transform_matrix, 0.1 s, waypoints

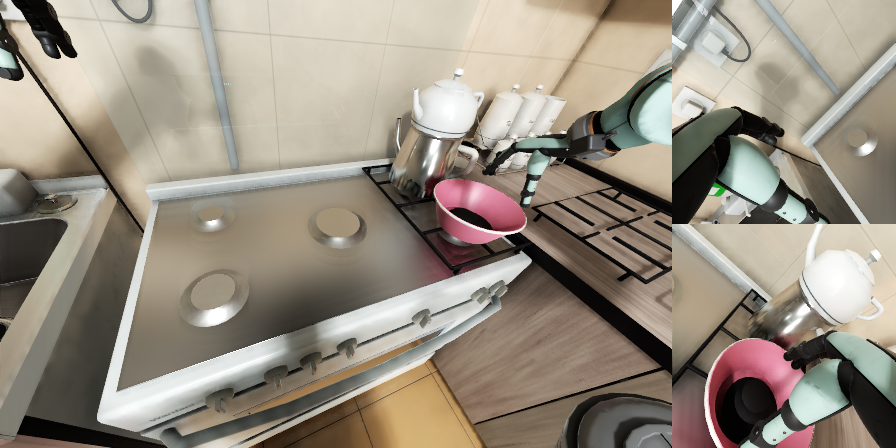R 440 -485 193, 4 1 -100, 98 -19 3, 81, tips 13 -10 103, 18 89 104, 3 90 105. L 561 115 346, 0 1 -100, -100 0 0, 81, tips 13 10 103, 18 -89 104, 3 -90 105. Camera 225 -36 401, 66 -33 -68, -37 -92 10
right matrix: 0.193 0.980 0.036 0.440 0.981 -0.194 0.015 -0.485 0.022 0.032 -0.999 0.193; gripper: 0.081; thumb: 0.013 -0.010 0.103; index: 0.018 0.089 0.104; middle: 0.003 0.090 0.105
left matrix: 0.003 -1.000 -0.004 0.561 -1.000 -0.003 0.006 0.115 -0.006 0.004 -1.000 0.346; gripper: 0.081; thumb: 0.013 0.010 0.103; index: 0.018 -0.089 0.104; middle: 0.003 -0.090 0.105

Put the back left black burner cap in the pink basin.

done
